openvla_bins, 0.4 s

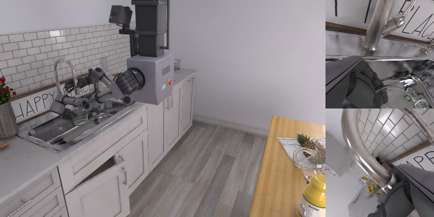R -621 -150 1582, -3 51 -86, -100 -2 2, 54, tips 15 13 125, 24 82 126, 5 82 125, -14 83 122, -36 83 110. L -672 48 1768, 63 31 72, 77 -7 -64, 0, tips 16 -34 124, 20 -46 124, 5 -49 123, -11 -49 122, -28 -48 109. Base. Camera 1668, 0 -91 -41

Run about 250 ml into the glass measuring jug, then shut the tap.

128 125 134 128 128 128 130 128 131 128 128 126 128 128 127 128 129 124 128 128 124 128 128 128 128 128 128 128 0 128 128 128 128 126 129 128 128 128 128 128 128 128 128 128 128 128 128
